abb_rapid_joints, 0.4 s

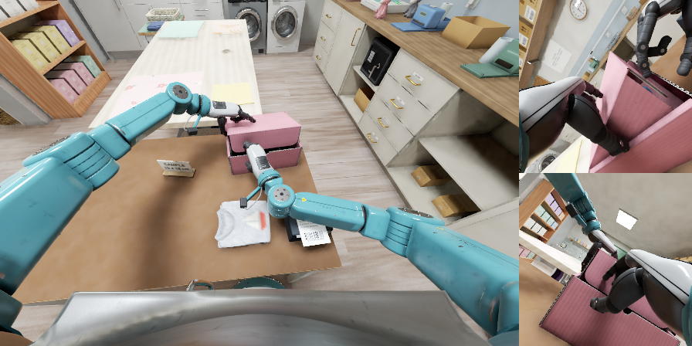R joints 45 20 -80 101 -45 -55 98, 528 43 922, 68 36 -64, 65 12 75, 27, tips 15 17 124, 15 75 125, 6 44 75. L joints 74 22 -69 51 116 -48 -74, 648 75 942, 24 -30 -92, -21 91 -35, 69, tips 17 8 122, 15 -107 123, 6 -44 74. Torso joints 319. Base. Head 0 54. Camera 136 0 1364, 58 0 -81, 0 -100 0
T_ROB_R: MoveAbsJ [45.4,20.3,-79.7,100.5,-45.2,-55.1,97.9], vmax, fine, tool0;
T_ROB_R: g_MoveTo 27.4;
T_ROB_R: Set_thumb [15.1,17.2,124.2];
T_ROB_R: Set_index [15.3,75.5,125.1];
T_ROB_R: Set_middle [5.8,43.8,74.6];
T_ROB_L: MoveAbsJ [74.4,22.3,-69.2,51.3,116.2,-48.2,-73.8], vmax, fine, tool0;
T_ROB_L: g_MoveTo 68.5;
T_ROB_L: Set_thumb [16.9,8.5,121.9];
T_ROB_L: Set_index [14.9,-106.6,123.1];
T_ROB_L: Set_middle [6.3,-43.5,74.0];
Set_torso [318.6];
Set_base [0.0,0.0,0.0];
Set_head [-0.1,54.4];

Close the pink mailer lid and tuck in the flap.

T_ROB_R: MoveAbsJ [44.8,20.4,-79.8,100.6,-43.6,-55.1,97.2], vmax, fine, tool0;
T_ROB_R: g_MoveTo 28.5;
T_ROB_R: Set_thumb [14.9,17.5,124.0];
T_ROB_R: Set_index [15.1,78.0,125.5];
T_ROB_R: Set_middle [5.8,43.8,74.7];
T_ROB_L: MoveAbsJ [76.1,21.1,-72.1,50.8,113.1,-48.3,-70.0], vmax, fine, tool0;
T_ROB_L: g_MoveTo 67.8;
T_ROB_L: Set_thumb [18.8,7.9,122.5];
T_ROB_L: Set_index [15.4,-105.0,123.6];
T_ROB_L: Set_middle [6.2,-43.9,74.3];
